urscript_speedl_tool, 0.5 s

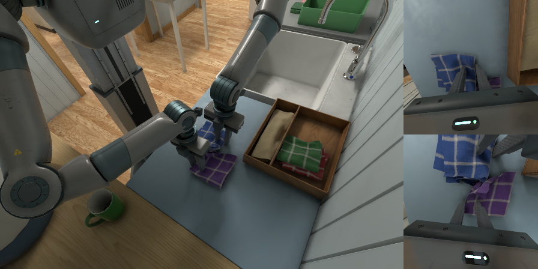R -85 655 342, 6 100 -4, 83 -8 -56, 30. L 11 655 446, -5 100 3, 83 6 -56, 29. Base. Camera 669, -9 81 59, 99 11 0

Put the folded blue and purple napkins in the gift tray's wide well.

speedl(in_tool([0.001, 0.009, 0.000, -0.07, 0.00, 0.00]), a=5) # right
rq_move(216) # right
speedl(in_tool([-0.001, -0.007, -0.001, 0.04, -0.01, 0.00]), a=5) # left
rq_move(215) # left
set_base([0.000, 0.000, 0.000])
